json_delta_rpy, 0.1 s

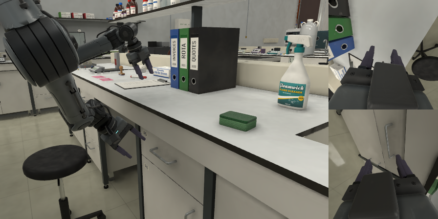R 390 -83 143, 66 17 -73, 70 19 69, 70. L 515 231 363, 37 10 -92, -89 -24 -39, 49. Base. Camera 265 -859 505, 29 92 -28, 95 -30 -2

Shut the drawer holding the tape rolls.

{"done": true}
